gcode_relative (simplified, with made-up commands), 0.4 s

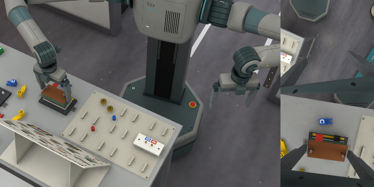R 512 -363 924, 0 0 -100, 17 99 0, 128. L 449 360 1092, 0 0 -100, -39 92 0, 128. Base. Camera 1326 264 2279, -56 -17 -81, -31 95 2

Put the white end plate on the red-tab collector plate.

T1 G91 G1 X8.3 Y45.8 Z41.8
T2 G91 G1 X-0.2 Y-0.3 Z0.2
